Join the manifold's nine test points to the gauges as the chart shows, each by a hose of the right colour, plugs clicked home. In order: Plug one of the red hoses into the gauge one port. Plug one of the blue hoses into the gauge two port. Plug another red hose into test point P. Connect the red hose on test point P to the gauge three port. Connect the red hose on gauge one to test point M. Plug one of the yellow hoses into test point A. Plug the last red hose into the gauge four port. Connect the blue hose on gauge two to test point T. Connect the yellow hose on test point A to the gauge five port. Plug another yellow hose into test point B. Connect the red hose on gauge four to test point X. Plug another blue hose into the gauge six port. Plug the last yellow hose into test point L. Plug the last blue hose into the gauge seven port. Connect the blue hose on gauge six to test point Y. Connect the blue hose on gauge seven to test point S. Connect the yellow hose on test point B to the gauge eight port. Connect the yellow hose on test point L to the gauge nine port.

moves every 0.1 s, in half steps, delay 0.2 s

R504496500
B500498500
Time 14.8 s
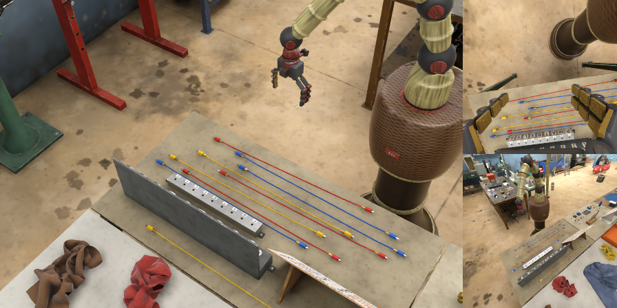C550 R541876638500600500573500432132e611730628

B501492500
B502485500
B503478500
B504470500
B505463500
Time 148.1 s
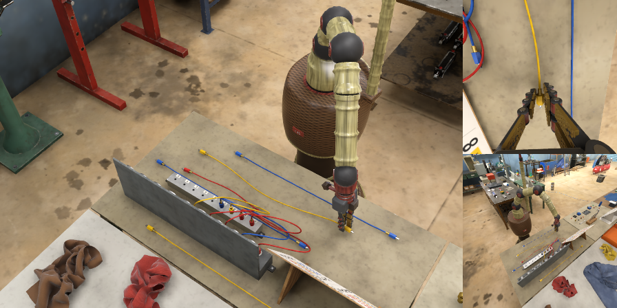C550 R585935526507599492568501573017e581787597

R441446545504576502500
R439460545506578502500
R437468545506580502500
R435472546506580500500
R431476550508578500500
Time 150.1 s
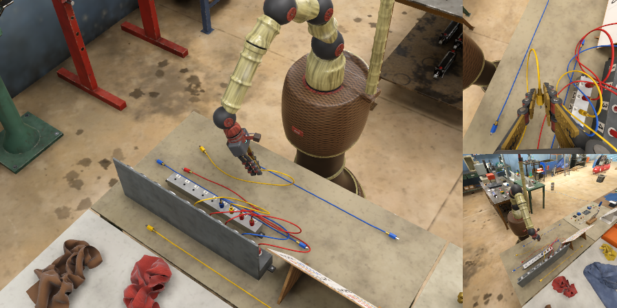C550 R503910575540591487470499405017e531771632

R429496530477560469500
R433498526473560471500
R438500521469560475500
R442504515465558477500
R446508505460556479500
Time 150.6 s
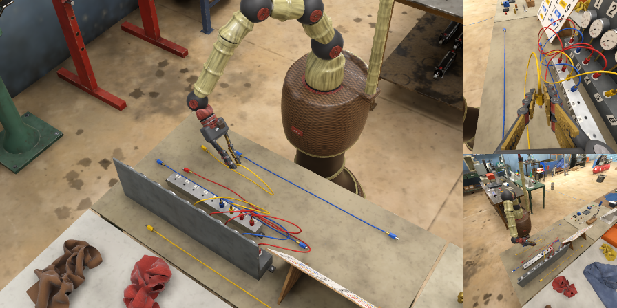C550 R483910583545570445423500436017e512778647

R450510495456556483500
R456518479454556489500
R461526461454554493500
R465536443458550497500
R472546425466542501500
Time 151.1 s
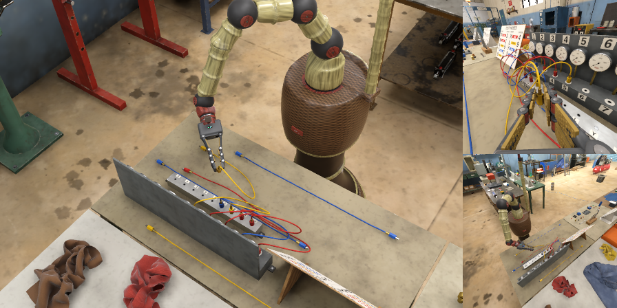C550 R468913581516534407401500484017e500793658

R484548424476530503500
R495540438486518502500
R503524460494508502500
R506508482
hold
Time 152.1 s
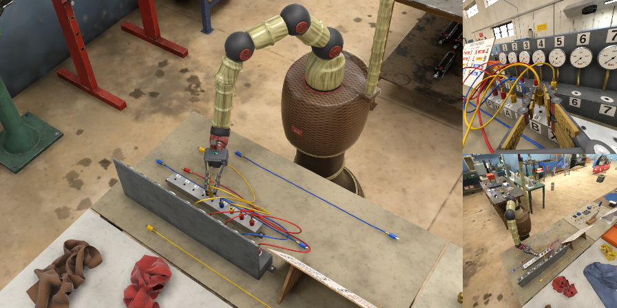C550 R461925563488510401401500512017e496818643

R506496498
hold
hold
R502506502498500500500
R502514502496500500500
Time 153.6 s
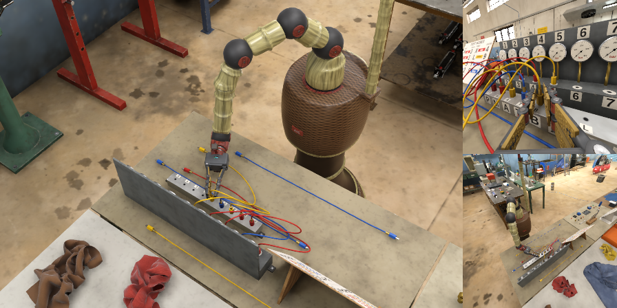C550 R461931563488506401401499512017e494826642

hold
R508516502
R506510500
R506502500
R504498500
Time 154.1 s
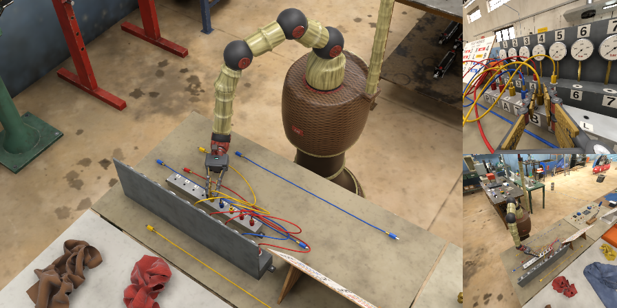C550 R461932563488506401401499512017e494828642

R504494500
R504492500
hold
hold
R504494502
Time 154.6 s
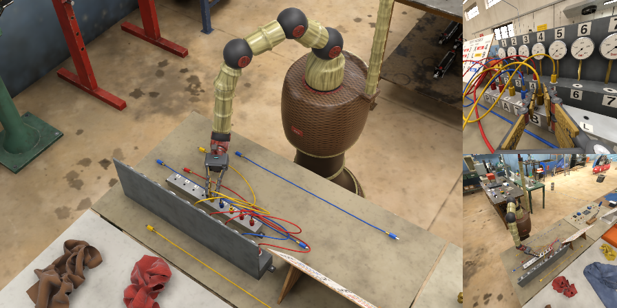C550 R461932562488509401401500512017e495825642

hold
R504494502500500500500
hold
R504494502500500500511
hold
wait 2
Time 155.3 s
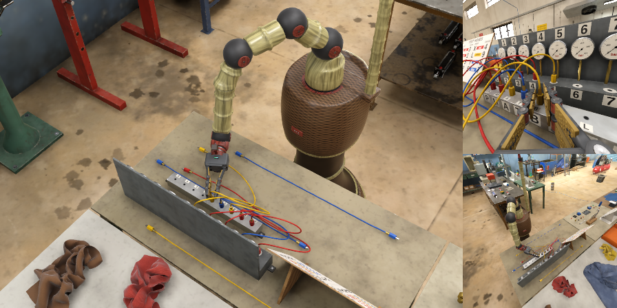C550 R461932562487509401401499513017e495825642

hold
hold
R502498508
R505492532500498498500
R509480560
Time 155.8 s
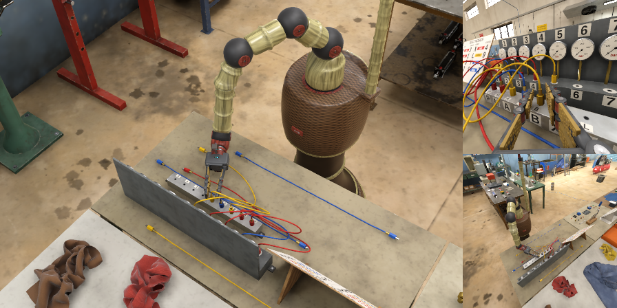C550 R461932563488509401401500512028e495825642

R510464586504496498500
R508448598512490498500
R498438598522482499500
R486438586534474499500
R474448565544466501500
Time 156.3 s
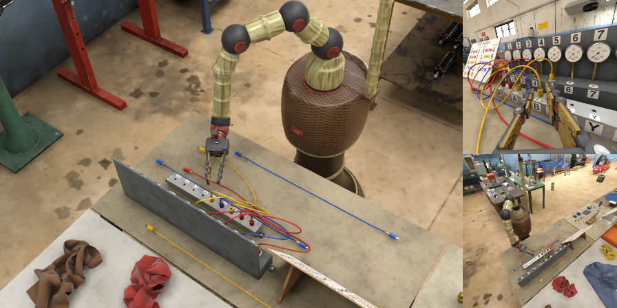C550 R463925580491514401400501509028e494815656

R465462547552462505500
R459478533556460507500
R457486523556460511500
R458492517554460515500
R458494515554460521500
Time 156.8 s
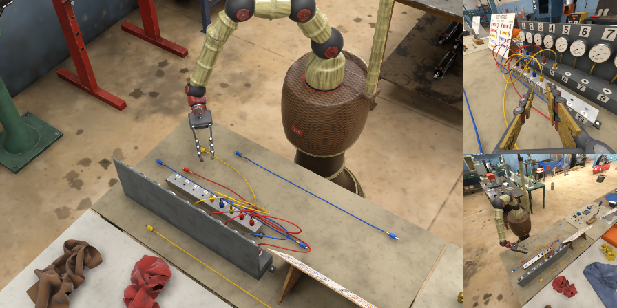C550 R455914597517552416402500480028e498790666

R458498513551458525500
R460500513549458527500
R460506513547458531500
R460510515543458535500
R460516517539458539500
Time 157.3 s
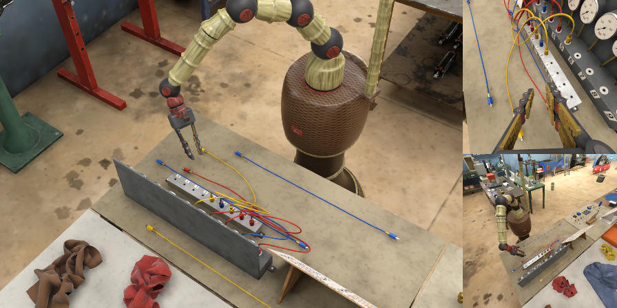C550 R444915602527587459416500445028e500785655

R462526517537458541500
R466544515531462539500
R474556511523468533500
R486558506513480522500
R496546502508490512500
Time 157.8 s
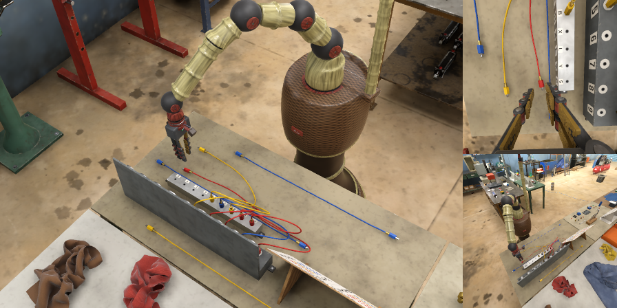C550 R433923607502600498442500418028e504786644

R500520500
hold
hold
hold
hold
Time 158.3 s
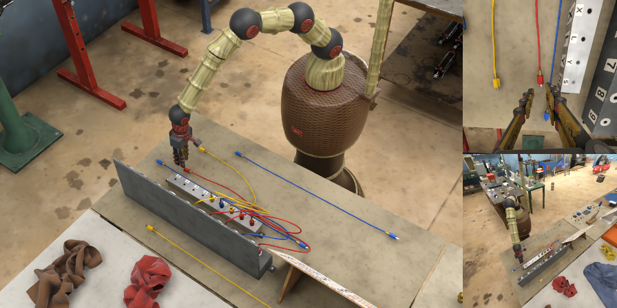C550 R430933608492600505451500413028e503790640

R500498500
hold
R500496502
hold
hold
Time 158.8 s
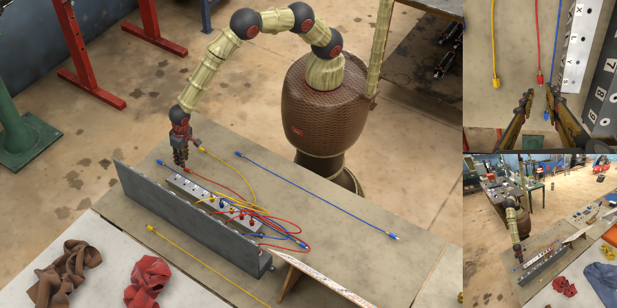C550 R430933608492600505451500413028e503791640

hold
R518510490500498500500
R532524481500496502500
R537534479500496502500
R528534483
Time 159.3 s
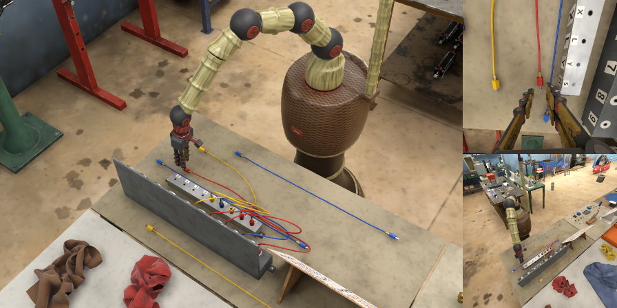C550 R432935607492600505452500413028e503791639

R518532492500498500500
R508526498
R502516502
R500510502
R500504500
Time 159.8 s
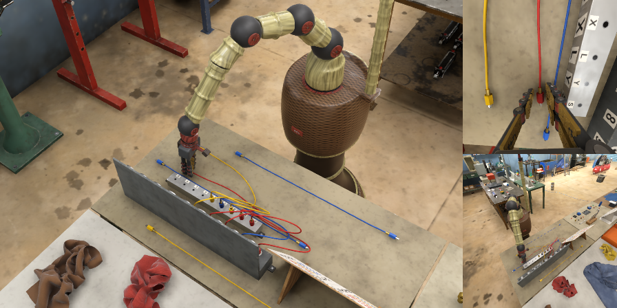C550 R437944604491599505453500412028e503795635

hold
hold
R504500500500500500472
hold
hold
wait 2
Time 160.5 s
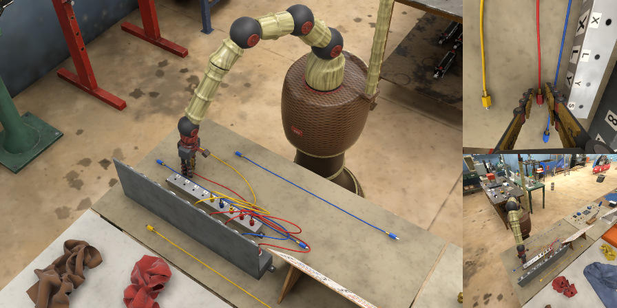C550 R437945604491599505453500412028e502796635

hold
hold
hold
hold
hold
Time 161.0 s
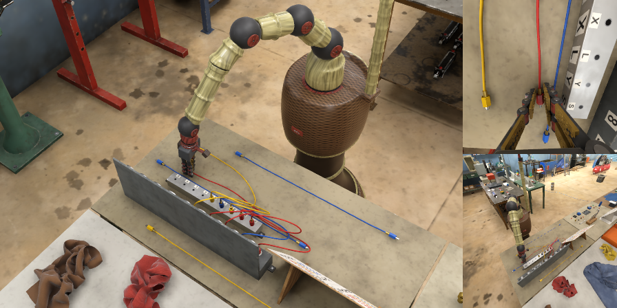C550 R437945603490599505453500412017e502796635

R504484502
R504460502500502498500
R504430498494508492500
R508408494488518482500
R512404492483528474500
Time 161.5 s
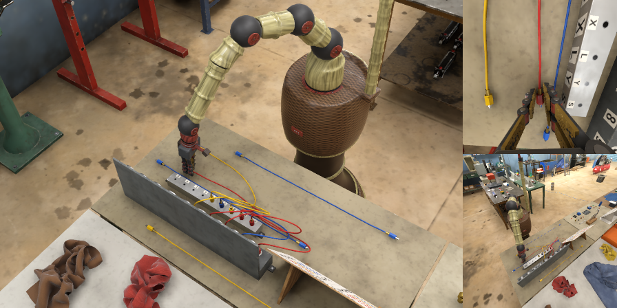C550 R437942604491599505453500412017e504794636

R514414488475536465500
R518432486469540461500
R518448488463542461500
R520460490459542465500
R520466490455542469500
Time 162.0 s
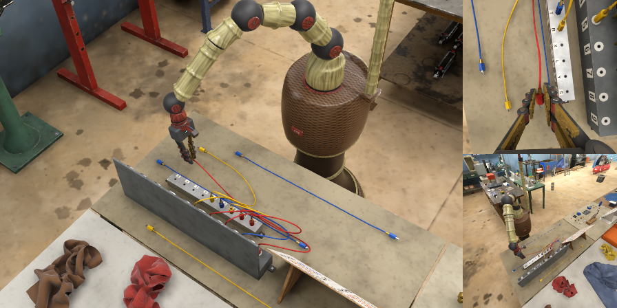C550 R441920601515598486431500428017e504785645

R524472491453542471500
R526480493451542475500
R524486491448542479500
R524490489446540483500
R524498483446540487500
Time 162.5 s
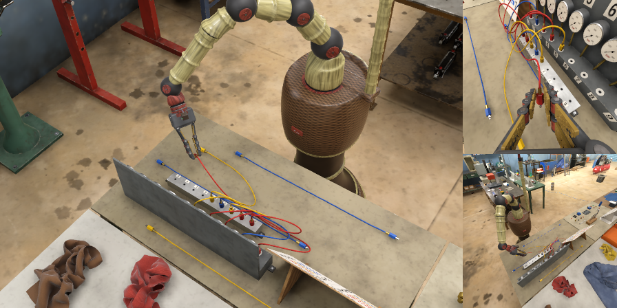C550 R446912598526576441409500459017e500785659

R525504475446540491500
R521516458446538495500
R517530438450536499500
R510542422458530501500
R502548412470522501500
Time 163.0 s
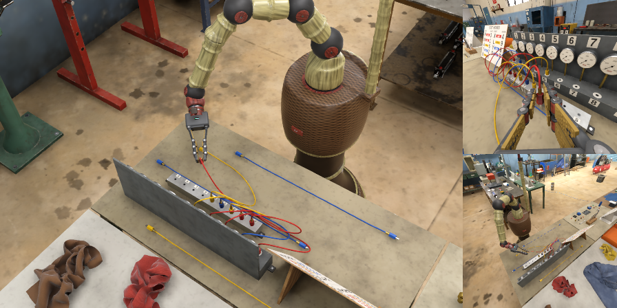C550 R452912592506535407400500494017e496796666

R500546420482514502500
R499538440490510502500
R501524466
R502508488
R502498498
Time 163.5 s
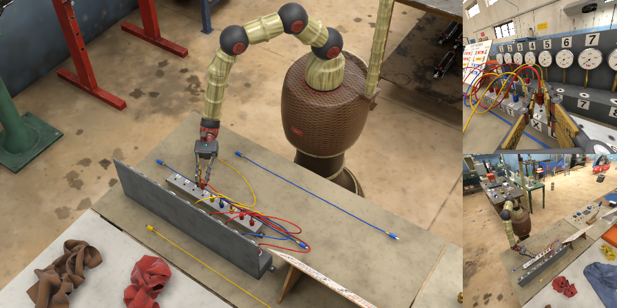C550 R452925571489511401401500511017e492818651

hold
hold
R502504500
R502510502
R502512502
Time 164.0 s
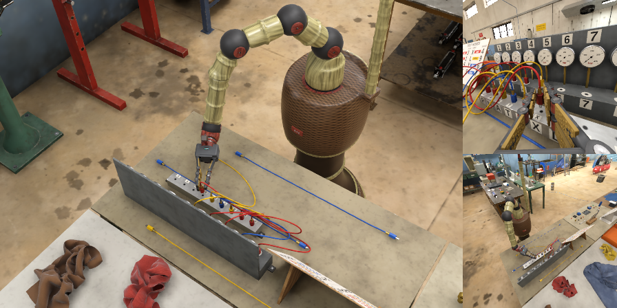C550 R452926569488511401401500512017e492820649

R502510502
R504510500
R504510500
R506514500
R506518502
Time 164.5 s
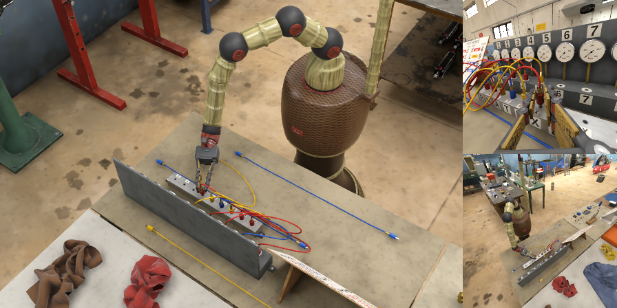C550 R451930570488510401401500512017e491823649

R508522502
R508524502
R508524500
R508518500
hold
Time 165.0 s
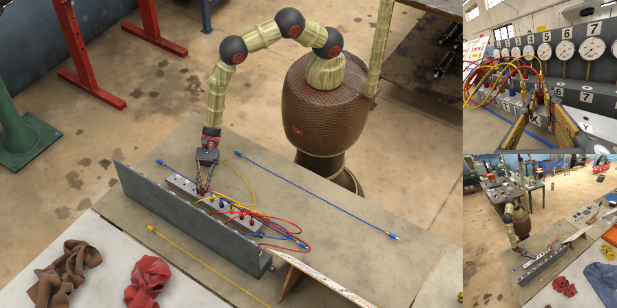C550 R451932570488508401401499512017e490827649

R508516500
R506510500
R504502500
R504496500
R502492500
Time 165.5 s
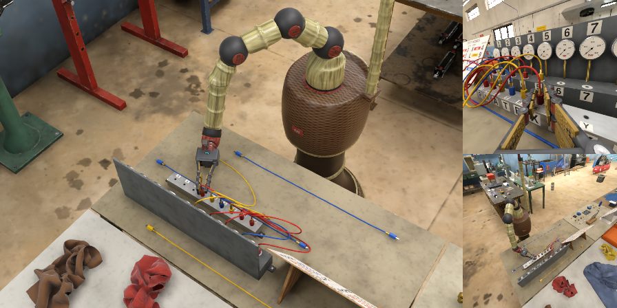C550 R451932570488508401401499512017e490828649

hold
hold
R502492500500500500511
hold
hold
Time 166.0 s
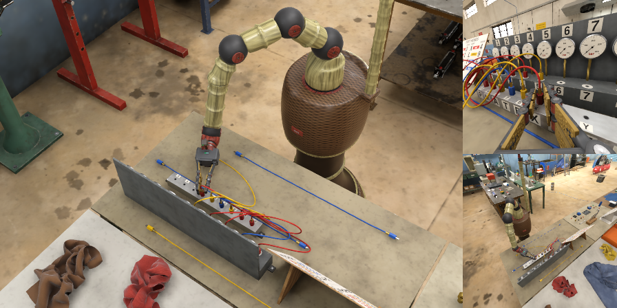C550 R451932570488511401401500512017e490825649

hold
hold
R504500500
R506496514
R509490538
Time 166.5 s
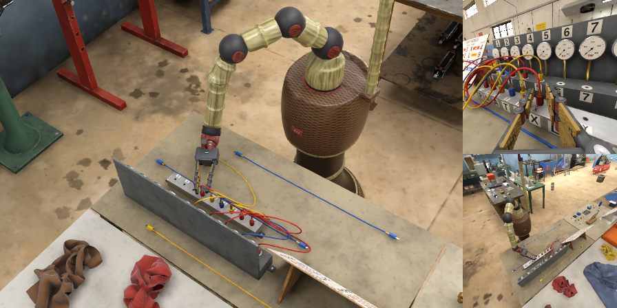C550 R451931570488511401401500512028e490825649

R510478566502498500500
R508462588506494500500
R502448598512488498500
R490438600522482499500
R474440585534474499500
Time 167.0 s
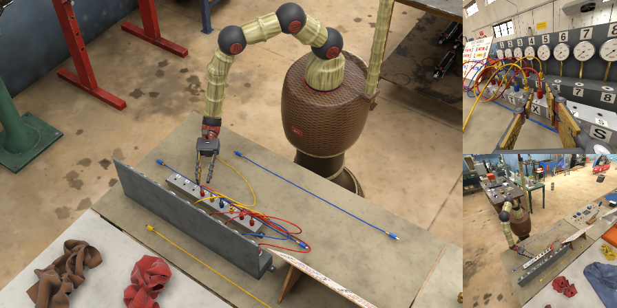C550 R452928583489513401401500511028e490819659

R456450567546466501500
R445466551552462503500
R437478539554462507500
R433486530556464511500
R433492524554464515500
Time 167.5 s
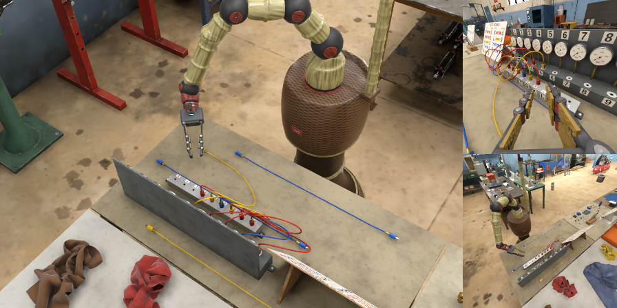C550 R444915604513545411401500486028e493797672

R433496522554462521500
R436500521551462523500
R434500520549464527500
R433506522547464531500
R433512522545464535500
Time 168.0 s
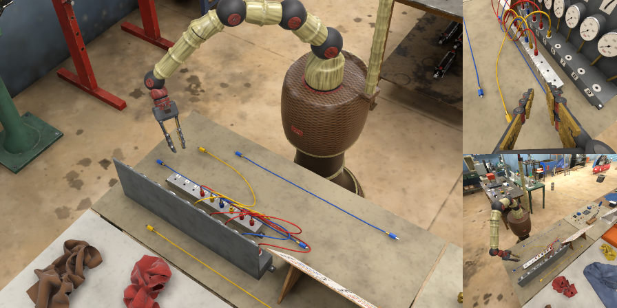C550 R426914611527583450412500453028e490794663

R433520524543464537500
R437532525539466537500
R441548523535468537500
R458558515525476531500
R478556507514486518500
